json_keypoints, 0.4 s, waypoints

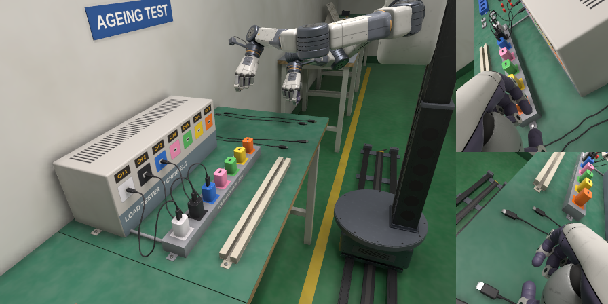R 431 157 103, -12 0 -99, -1 100 0, 10, tips 18 29 106, 17 65 108, 6 43 74, -10 41 66, -22 39 60. L 613 357 215, 12 0 -99, 1 -100 0, 10, tips 18 -29 107, 18 -65 108, 6 -44 74, -10 -40 66, -21 -40 59. Base. Camera 142 1468 608, 39 -78 -49, -91 -41 -7
{"right": {"points": [445.1, 156.6, 221.9, 430.8, 141.7, 102.7, 430.5, 171.8, 102.8], "thumb": [17.5, 29.0, 106.4], "index": [17.4, 65.2, 107.9], "middle": [5.8, 43.2, 74.1], "ring": [-9.9, 40.6, 66.0], "little": [-21.5, 39.1, 59.6]}, "left": {"points": [598.7, 357.2, 333.7, 613.0, 342.2, 214.5, 612.9, 372.3, 214.5], "thumb": [17.6, -29.4, 106.5], "index": [17.9, -65.2, 107.7], "middle": [6.0, -43.8, 74.2], "ring": [-9.8, -40.4, 65.9], "little": [-21.4, -39.5, 59.2]}, "base": [0.0, 0.0, 0.000]}

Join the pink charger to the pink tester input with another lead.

{"right": {"points": [442.0, 142.6, 143.2, 427.4, 127.8, 24.0, 427.5, 158.4, 24.2], "thumb": [17.6, 28.4, 106.7], "index": [17.3, 65.0, 107.7], "middle": [5.7, 43.5, 74.5], "ring": [-9.9, 40.7, 66.1], "little": [-21.3, 39.3, 60.1]}, "left": {"points": [598.4, 356.2, 334.3, 612.7, 341.1, 215.1, 612.6, 371.6, 215.1], "index": [17.9, -64.9, 107.5], "middle": [5.7, -44.1, 73.8], "ring": [-9.9, -40.3, 65.9], "little": [-21.2, -39.5, 59.3]}, "base": [-0.1, -0.4, 0.000]}
